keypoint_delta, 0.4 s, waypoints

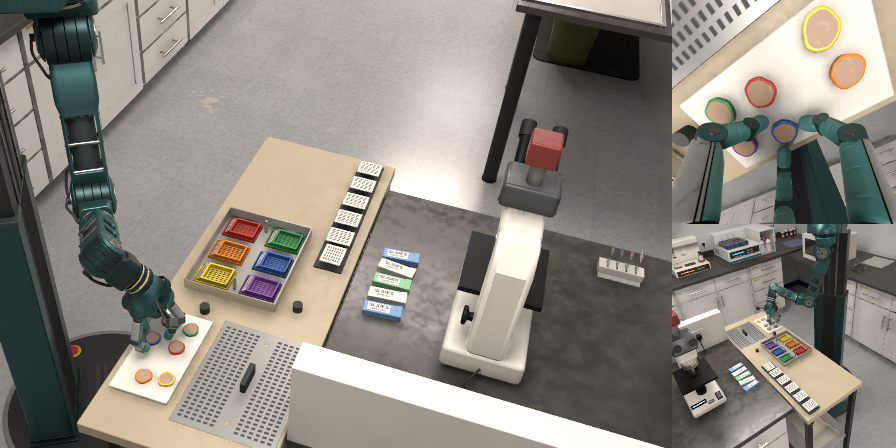R -277 1220 997, 0 100 0, -98 0 -18, 42, tips 0 -29 152, 25 14 152, -25 15 152. Base. Camera 2136, 5 66 75, 100 -8 0

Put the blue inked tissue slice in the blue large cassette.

R500501500489501499511501502t500506500i495497500m505497500 B500500500
